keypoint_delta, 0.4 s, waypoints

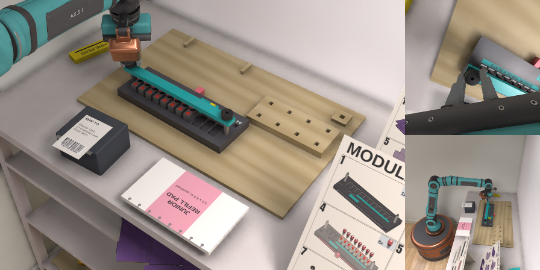R -181 897 1144, 0 100 0, 100 0 4, 27. Camera 1820, -1 71 70, 100 1 0

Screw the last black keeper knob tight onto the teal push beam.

R500500500486501494515501505
